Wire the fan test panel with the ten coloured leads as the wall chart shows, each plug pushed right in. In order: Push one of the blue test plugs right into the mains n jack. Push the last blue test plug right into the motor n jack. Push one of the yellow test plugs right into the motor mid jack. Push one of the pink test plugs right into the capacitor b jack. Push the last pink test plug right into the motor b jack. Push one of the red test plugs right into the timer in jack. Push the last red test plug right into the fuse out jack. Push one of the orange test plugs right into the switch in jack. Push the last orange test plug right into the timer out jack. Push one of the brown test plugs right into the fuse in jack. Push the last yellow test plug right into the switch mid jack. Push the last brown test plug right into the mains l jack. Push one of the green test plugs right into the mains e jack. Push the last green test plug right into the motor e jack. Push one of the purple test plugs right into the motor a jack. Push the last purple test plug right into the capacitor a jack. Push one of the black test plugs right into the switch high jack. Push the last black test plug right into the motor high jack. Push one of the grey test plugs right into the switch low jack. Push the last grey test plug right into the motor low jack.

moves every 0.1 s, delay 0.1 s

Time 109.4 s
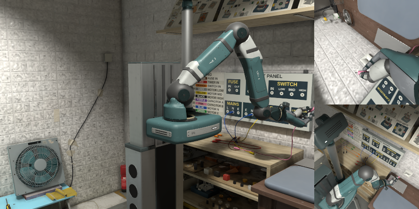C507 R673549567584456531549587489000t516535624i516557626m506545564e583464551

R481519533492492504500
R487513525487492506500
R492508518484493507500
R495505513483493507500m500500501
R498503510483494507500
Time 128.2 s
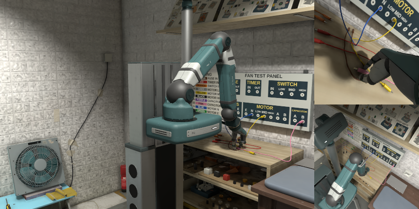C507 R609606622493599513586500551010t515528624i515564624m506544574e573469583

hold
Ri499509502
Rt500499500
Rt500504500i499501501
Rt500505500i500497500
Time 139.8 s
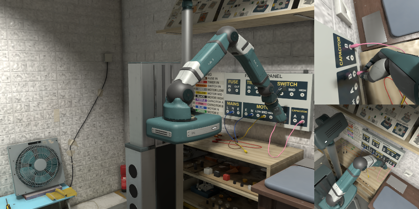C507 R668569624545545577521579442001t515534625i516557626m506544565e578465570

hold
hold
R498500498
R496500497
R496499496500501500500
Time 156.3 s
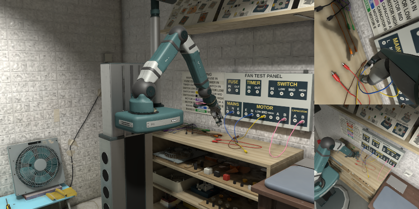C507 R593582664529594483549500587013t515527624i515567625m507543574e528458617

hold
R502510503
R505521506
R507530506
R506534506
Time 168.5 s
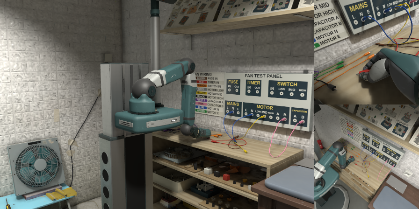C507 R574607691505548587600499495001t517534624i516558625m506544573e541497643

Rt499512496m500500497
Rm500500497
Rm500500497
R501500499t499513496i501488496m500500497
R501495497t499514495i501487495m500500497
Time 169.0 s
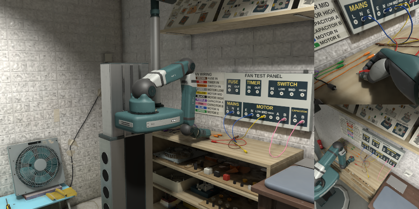C507 R573608691505548587600499495001t517535624i517557625m506544568e541497643

R500490496500501501500i502487495m500500497
R500485496t500512496i502489496m500500497
R500484497t500508498i501493498
R500489498t500506499i501495499m500501499
hold
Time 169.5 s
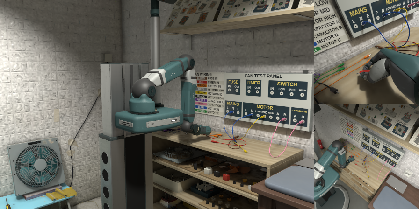C507 R574602689505548587600500494001t516535624i516557625m506544564e540491641

Ri501494498
Rm500500501
R500499500501500500500
R501497499503502501500
R502495497507503503500
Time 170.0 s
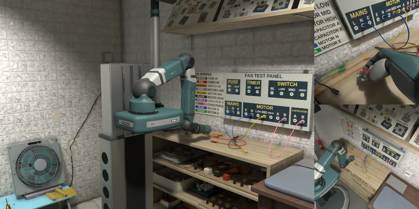C507 R574601689505548588600500494001t516535625i516558625m507545564e539490641

R503492494511505504500
R504491493514506506500
R505490493515507507500
R505489493516507507500
R505488492516506507500
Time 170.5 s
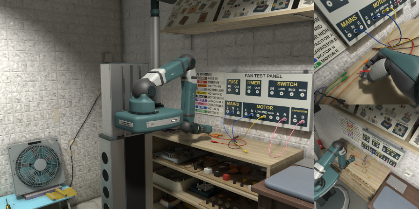C507 R576596687511530595598512485001t516535625i516558625m507545564e541492640

R505488492516506507500
R506487491516506508500
R507486491516506508500t501507497
R507484491516505508500
R507483489515505509500
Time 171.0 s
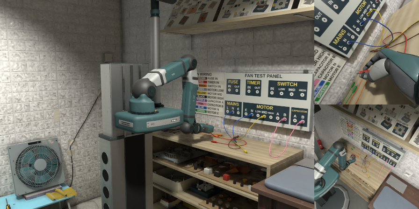C507 R579588682520503598593531481001t516535625i516558625m507545564e543492639

R509481487514506510500
R510480486514506511500
R510479486514506511500
R509478486514506511500t501508498i501493498
R510477486514506511500t501507498i501494498
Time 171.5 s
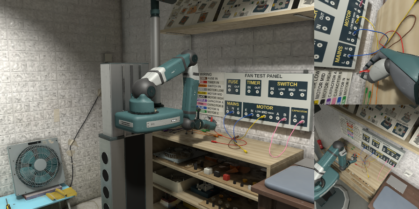C507 R584577676532481593583553482001t517535624i516558625m507545564e543485634

R510476486514506511500
R512474484513506511500
R514470482513507511500
R516464480513508510500i500493498
R519460479513508509500t501509498i501491498m500500499
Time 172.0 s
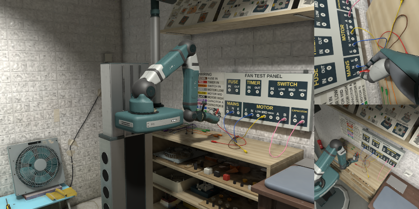C507 R591562667547467582568573490001t517535624i516558625m507545564e539472625

R520458478512508508500t500510497i501490497
R520458478511508507500t501512497i502488496
R521457478511508507500t500513496i502487495
R521458479510508508500t501512496i502489496m500500499
R519465484501506509500t500507498i501494498
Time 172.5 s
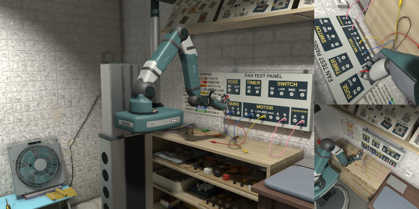C507 R602540655564459565555583498000t517536624i516557625m507545563e526454610

R517474490492503510500t500506498i501495498
R513483495486501510500t500508498i501493498
R510490499484498509500t500509497i501491497
R508493501484497509500t500511496i501489496
R508495503484496509500t500509497i501490497
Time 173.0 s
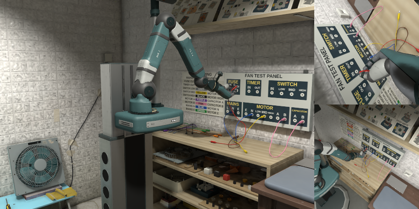C507 R610528650572480566540590484001t517536624i516558626m507545563e511444598

R508497504484495508500t500507498i501492498
R508498505484494508500t500506498i501494498
R509497506485494509500m500500501
R511497508485493509500
R514499510486492509500
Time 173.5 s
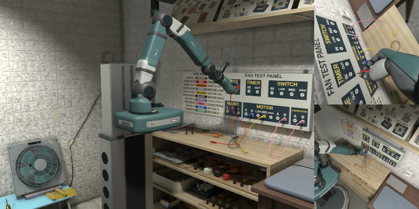C507 R615527653566511574528588461001t517535624i516558626m507545563e507443596

R518501513486492509500
R524503519487491510500
R529506523488491509500
R528509522491492507500i501493498
R522511517494495505500t500508497i501491497
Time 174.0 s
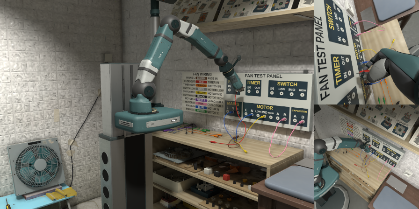C507 R625529662550541577522580444001t517536624i516558625m507545563e519448603

R512509510497497502500t500510497i502490497
R505507505t500506498i501494498
R502504501
hold
hold
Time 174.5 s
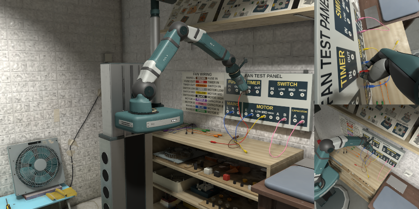C507 R632534667543547577521577440001t517535624i516558625m507545563e527454607

R499500500
hold
hold
R501499501501503503500
R503499502501505505500
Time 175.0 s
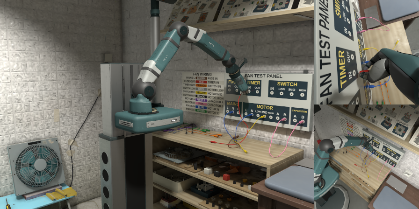C507 R632534667544547576521577440001t517535624i516558625m507545563e527454607

R503500502
R503500502500501501500t500505499m500500501
R502500502
R502500502i501495499m500500502
R502500502
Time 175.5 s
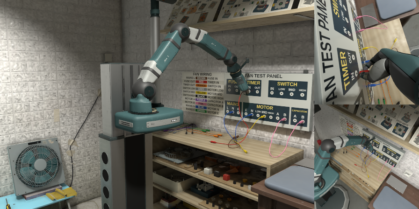C507 R633534669545549575515579440001t517535624i516558625m507545564e529455609

hold
hold
R498500499
R496500497
R496499496
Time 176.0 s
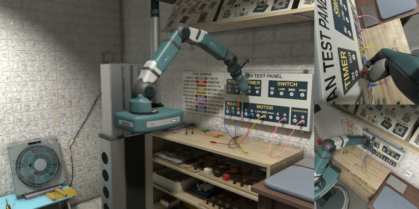C507 R633534669545549575515579440001t516535624i516558626m507545565e529456609

R497499497
R498500498
hold
hold
hold
R500500500500500501500
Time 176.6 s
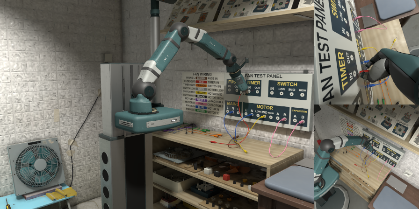C507 R632534667545549575515579440001t516535624i516558626m507545565e528455608

R501500500499500502500
R502500501
R502500502
R502500502
R502500502
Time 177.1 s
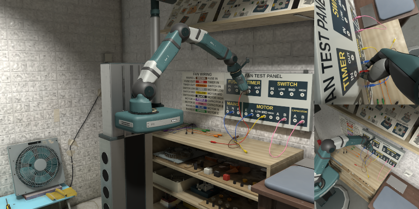C507 R633534668544550575514578439001t516535624i516558626m507545565e529455608

R502500501
R502499501
hold
hold
hold
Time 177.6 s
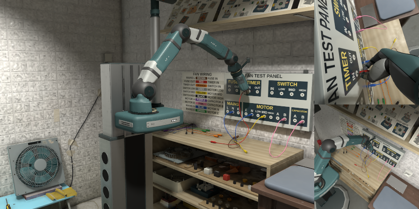C507 R634534669544550575514578439001t516535624i516558626m507545565e530456609

R498500498
R496500497
R495500496
R496500496
R498500498
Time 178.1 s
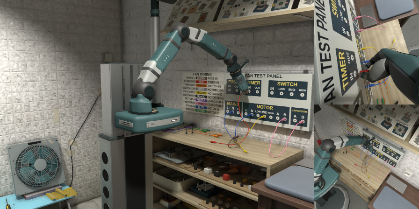C507 R632534667544550575514578439001t516535624i516558626m507545565e529455608

hold
hold
R500501500500501500500
R501501501
R502501502
R502500502500500500500
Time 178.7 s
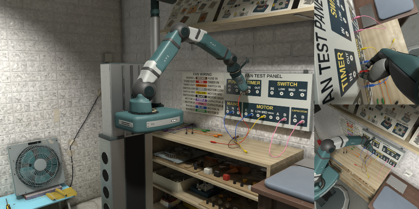C507 R632534668544550574513579440001t516535624i516558626m507545565e529455608

R502500502
R502500502
R502500502
hold
R501499501
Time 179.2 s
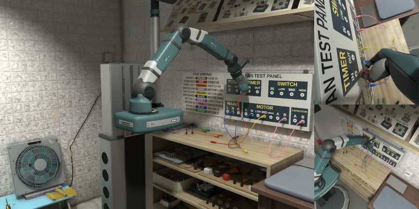C507 R633534669544550574513579440001t516536624i516558626m507545565e530456609

Rt502504499
Rt502505499i500494498
Rt503506498i501492497
Rt502508498i501491497m500500499
R499500498t502509497i502490497m500500498
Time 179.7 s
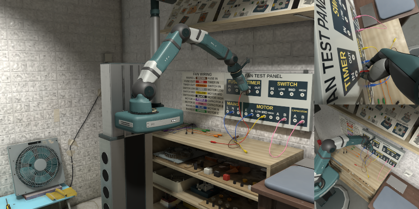C507 R633534669544550574513579440000t517536624i516557625m507545565e530456609

R497500497t502511496i502489496
R496500496t501509497i501491497m500500498
R496500497t500505498i500495498
R497500498t500504499i500496499m500500501
hold
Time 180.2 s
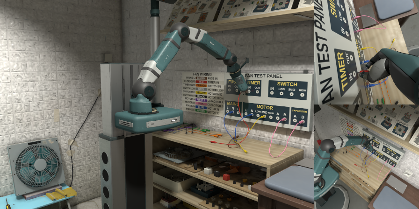C507 R632534667544550574513579440001t517535624i516557625m507545563e529455608

Rm500500502
hold
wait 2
R500499499500498497500
R501499499499495495500
R502498500498494494500
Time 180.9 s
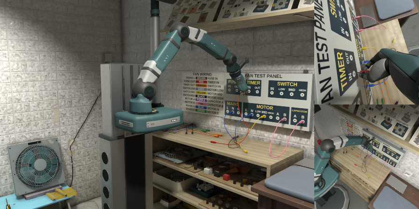C507 R632534667544549575515578440001t517535624i516558626m507545565e528455608

R503498501498494494500
R502498501499496496500
R501499500
R501500501
R502500502
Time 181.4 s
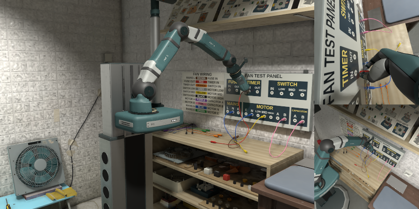C507 R633533668542548578526575440001t517535624i516558626m507545565e528454607

R502500502
R502500501
R502500501
R502499501
R501499501
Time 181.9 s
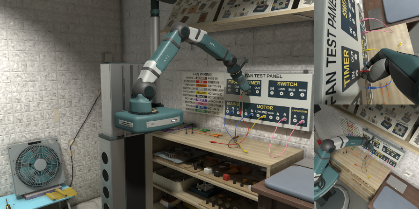C507 R634534668542548578526575440001t517535624i516558626m507545565e529455608

hold
hold
R501500501
hold
R501500502
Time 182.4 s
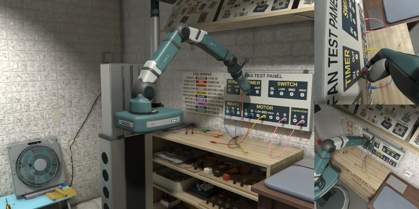C507 R634533669542547578526575440001t517536624i516558626m507545565e529455608

R502500502t500505499i501493498
Rt500507498i501492497
Rt501508498i502491497m500500499
R501500501t502509497i502490496m500500498
Rt502510497i502489496
